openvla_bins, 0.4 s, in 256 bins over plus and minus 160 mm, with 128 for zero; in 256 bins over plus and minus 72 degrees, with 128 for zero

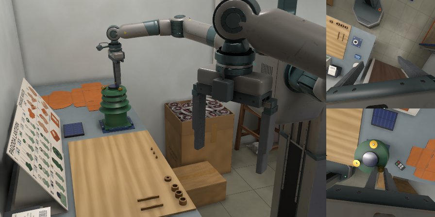R -242 -144 1804, 3 93 38, -40 -34 85, 23. L 128 88 658, 2 93 38, 75 24 -62, 128. Base. Camera 770, -2 -93 -38

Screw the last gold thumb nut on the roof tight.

126 128 129 127 85 111 76 128 128 128 128 128 128 255 128 128 128
